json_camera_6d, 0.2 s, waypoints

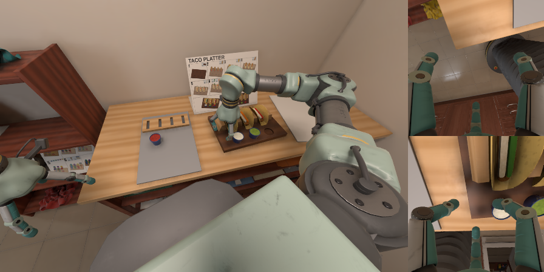R 96 -24 619, 0 64 77, 95 24 -20, 71, tips 0 -44 146, 38 21 147, -37 21 146. L -400 160 367, 0 64 77, 88 -37 31, 142, tips 0 82 147, 71 -41 147, -71 -41 147. Base. Head -29 50. Camera 554, 0 -64 -77
{"right": {"position": [0.096, -0.024, 0.619], "rotation": [0.317, -0.733, 0.602, 0.949, 0.243, -0.203], "gripper": 0.071, "thumb": [0.000, -0.044, 0.146], "index": [0.038, 0.021, 0.147], "middle": [-0.037, 0.021, 0.146]}, "left": {"position": [-0.400, 0.160, 0.367], "rotation": [-0.483, -0.675, 0.558, 0.875, -0.372, 0.308], "gripper": 0.142, "thumb": [0.000, 0.082, 0.147], "index": [0.071, -0.041, 0.147], "middle": [-0.071, -0.041, 0.147]}, "base": [0.000, 0.000, 0.000], "head": [-0.502, 0.878]}

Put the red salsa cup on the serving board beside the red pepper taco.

{"right": {"position": [0.029, -0.024, 0.619], "rotation": [0.398, -0.708, 0.583, 0.917, 0.305, -0.255], "gripper": 0.071, "thumb": [0.000, -0.043, 0.146], "index": [0.038, 0.022, 0.147], "middle": [-0.038, 0.022, 0.146]}, "left": {"position": [-0.401, 0.160, 0.367], "rotation": [-0.483, -0.675, 0.558, 0.875, -0.373, 0.308], "gripper": 0.142, "thumb": [0.000, 0.082, 0.147], "index": [0.071, -0.041, 0.147], "middle": [-0.071, -0.041, 0.147]}, "base": [0.000, 0.000, 0.000], "head": [-0.502, 0.878]}
